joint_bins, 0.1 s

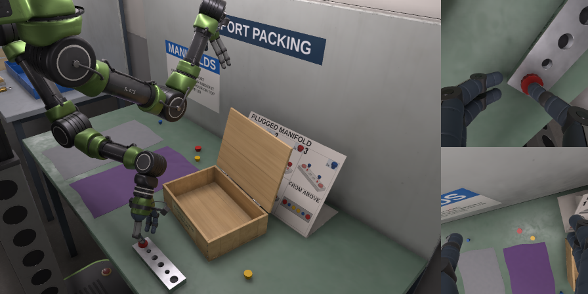R joints -8 48 98 42 -104 127, 696 -60 454, 36 9 -93, -15 -98 -16, 126, tips 0 -75 146, 12 74 147, -12 74 147. L joints -72 23 70 41 -85 100, 180 -318 45, -2 -1 -100, -87 -49 3, 31, tips 0 25 146, 12 -22 146, -12 -23 147. Torso joints 692. Base. Camera -162 -1053 871, 56 63 -54, 75 -66 1

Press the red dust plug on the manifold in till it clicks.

128 128 128 128 128 128 255 128 128 128 128 128 128 128 128 128 128 128 128 128 128 128 56 128 128 128 128 128 128 128 128 128 128 128 128 128
